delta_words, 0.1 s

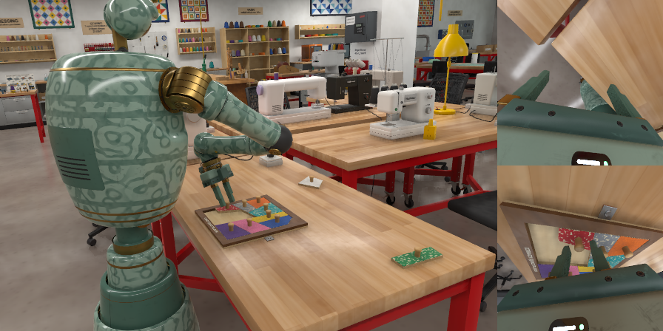R -101 505 1242, 32 91 -26, 63 0 78, 36. L -442 412 1686, 0 100 1, 86 0 -51, 110. Base. Camera 547, -1 29 96, 100 5 0

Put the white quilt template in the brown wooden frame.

R right 10 up 22 away 7 tipaway 1 cw 2 tipleft 1 L right 0 B500500500
